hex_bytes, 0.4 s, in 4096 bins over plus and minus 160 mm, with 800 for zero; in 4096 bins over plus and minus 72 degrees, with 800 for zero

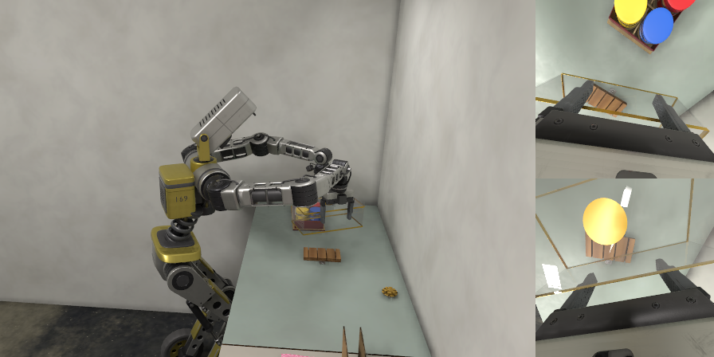R 283 767 1616, 1 100 0, 95 0 31, 104. L 236 768 1759, 0 100 0, 95 0 31, 105. Base. Camera 938, 1 35 94, 100 -2 0

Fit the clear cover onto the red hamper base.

8008008008008008000E98008008008008008000D2800800851
